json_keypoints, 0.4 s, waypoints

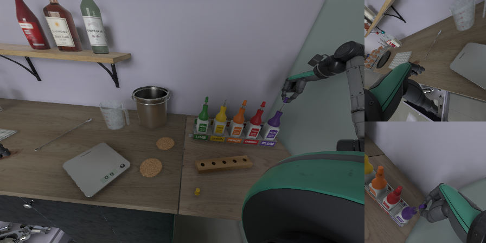R 279 -762 265, 0 1 -100, 91 -42 0, 2, tips 15 34 124, 16 59 125, 7 45 63, -10 42 56, -22 41 51. L 572 207 153, 0 0 -100, -100 0 0, 96, tips 15 12 123, 21 -106 124, 4 -106 125, -13 -107 122, -28 -104 102. Base. Head -36 29. Camera 121 -53 474, 66 -51 -56, -58 -81 6
{"right": {"points": [278.8, -762.8, 384.8, 269.0, -757.5, 264.8, 289.3, -766.9, 264.8], "thumb": [15.5, 34.3, 124.1], "index": [15.9, 58.6, 125.4], "middle": [6.8, 44.9, 63.3], "ring": [-9.9, 42.3, 55.9], "little": [-21.6, 41.3, 50.8]}, "left": {"points": [571.9, 206.9, 273.4, 513.6, 206.9, 153.5, 629.6, 207.0, 153.2], "thumb": [15.1, 12.0, 123.1], "index": [21.1, -105.7, 124.2], "middle": [4.0, -106.2, 125.3], "ring": [-12.6, -106.9, 121.5], "little": [-28.1, -104.4, 102.2]}, "base": [0.0, 0.0, 0.000], "head": [-0.623, 0.504]}

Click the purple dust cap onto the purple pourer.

{"right": {"points": [278.5, -762.0, 377.4, 269.7, -757.4, 257.4, 288.0, -765.8, 257.4], "thumb": [16.4, 43.7, 121.4], "index": [17.2, 49.6, 122.6], "middle": [6.7, 44.9, 63.1], "ring": [-10.0, 42.5, 55.8], "little": [-21.2, 41.3, 50.7]}, "left": {"points": [571.6, 207.2, 273.0, 513.6, 207.2, 153.1, 629.6, 207.2, 153.0]}}
